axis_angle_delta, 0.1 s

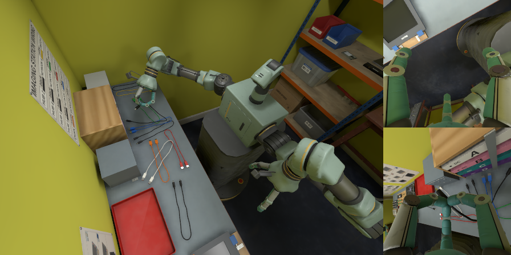R 514 -261 1054, 60 42 -68, -56 -39 -73, 2, tips 0 -8 130, 9 4 132, -8 3 132. L 270 334 1126, 0 0 -100, 0 -100 0, 142, tips 0 82 147, 71 -41 147, -71 -41 147. Base. Camera 630 325 1714, -34 -45 -82, -86 50 9

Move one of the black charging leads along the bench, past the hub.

right position: -0.3 0.3 6.9; rotation: 0.56 -0.77 0.31 5.4; gripper: 0.0; thumb: 0.0 0.1 0.0; index: -0.6 -0.2 -0.4; middle: 0.6 -0.2 -0.4
left position: 0.0 0.0 0.0; rotation: -1.00 -0.02 0.04 0.1
base: 0.0 0.0 0.0
